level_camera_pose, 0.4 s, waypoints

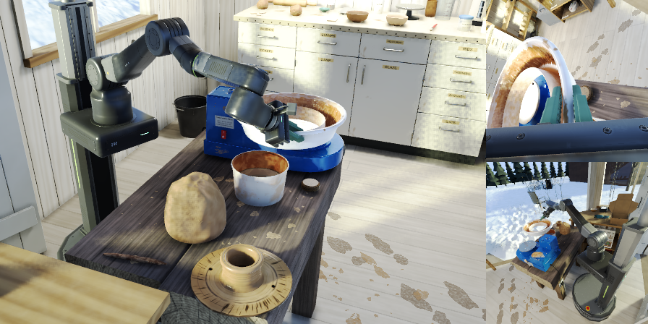R 161 552 1201, 69 55 48, 3 64 -77, 14. Base. Camera 801, 1 47 88, 100 -1 0
R540638550569555548503564423014 B500500500

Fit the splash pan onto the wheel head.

R560640580563553557512565425000
